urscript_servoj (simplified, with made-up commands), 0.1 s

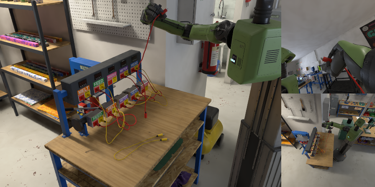R joints 22 76 99 74 160, 362 -271 671, -43 89 -17, 62 42 67, 2, tips 17 34 106, 18 57 108, 6 45 63, -10 43 56. Torso joints 914. Base. Camera 718 812 855, -18 -86 -47, -97 22 -3
servoj([0.3870, 1.3293, 1.7280, 1.2842, 2.7927])
rq_move(248)
set_thumb([0.017, 0.034, 0.106])
set_index([0.018, 0.057, 0.108])
set_middle([0.006, 0.045, 0.063])
set_ring([-0.010, 0.043, 0.056])
set_torso([0.914])
set_base([0.000, 0.000, 0.0000])

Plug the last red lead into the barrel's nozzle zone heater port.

servoj([0.4293, 1.3266, 1.7271, 1.2411, 2.7889])
rq_move(255)
set_thumb([0.019, 0.054, 0.094])
set_index([0.023, 0.036, 0.093])
set_middle([0.006, 0.044, 0.063])
set_base([0.000, 0.000, -0.0003])
